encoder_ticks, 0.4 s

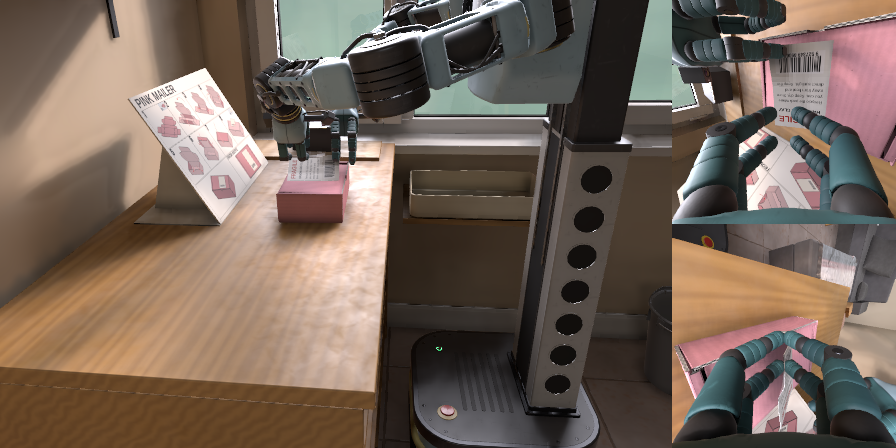R joints 78 53 -106 114 114 -33 -57, 389 -30 838, -5 75 -67, -4 66 75, 0, tips 19 -6 130, 19 7 130, -19 7 131, -19 -6 131. L joints 74 42 -87 96 107 -50 -47, 486 20 873, 1 -67 -74, -1 74 -67, 14, tips 19 15 131, 19 -15 131, -19 -15 131, -19 15 131. Torso joints 653. Base. Camera 284 1083 1181, 10 -90 -41, -99 -10 -3
2938,2652,845,3342,3346,1676,1403,0,19,-6,130,19,7,130,-19,7,131,-19,-6,131,2886,2523,1054,3139,3260,1475,1513,14,19,15,131,19,-15,131,-19,-15,131,-19,15,131,653,0,0,2048

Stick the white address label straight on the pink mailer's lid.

2930,2657,847,3337,3349,1674,1390,0,19,-5,129,19,3,129,-19,2,129,-19,-3,129,2851,2446,1024,3100,3207,1534,1544,14,19,15,131,19,-15,131,-19,-15,131,-19,15,131,653,0,0,2048
